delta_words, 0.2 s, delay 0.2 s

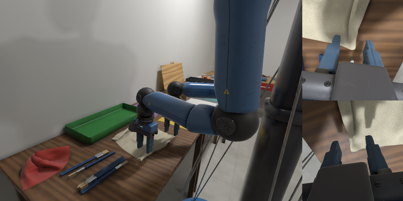R 121 404 719, 0 100 0, -78 0 62, 44. L -10 404 573, 0 100 0, 77 0 -64, 42. Base. Camera 456, 1 32 95, 100 -4 0

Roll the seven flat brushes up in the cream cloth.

R left 7 down 17 near 6 ccw 1 close 3 L right 2 down 17 away 8 ccw 1 B500500500
